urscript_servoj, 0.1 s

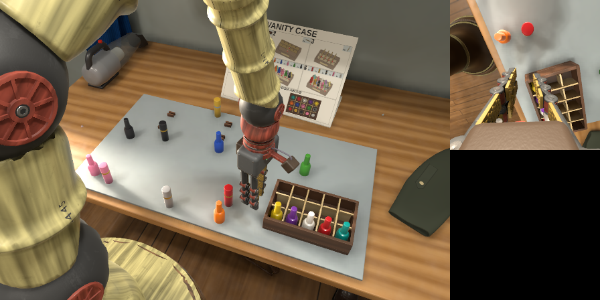R joints 9 11 44 104 -1 21 -89, 465 -72 130, 0 -1 -100, 99 -17 0, 30. Torso joints 315. Base. Camera -22 -247 820, 61 32 -72, 45 -89 -1
servoj([0.1637, 0.1885, 0.7698, 1.8175, -0.0161, 0.3586, -1.5473])
rq_move(196)
set_torso([0.315])
set_base([0.000, 0.000, 0.0000])

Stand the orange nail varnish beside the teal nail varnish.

servoj([0.0965, 0.1559, 0.7868, 1.8599, -0.0016, 0.3283, -1.3279])
rq_move(185)
set_base([0.000, 0.000, 0.0002])
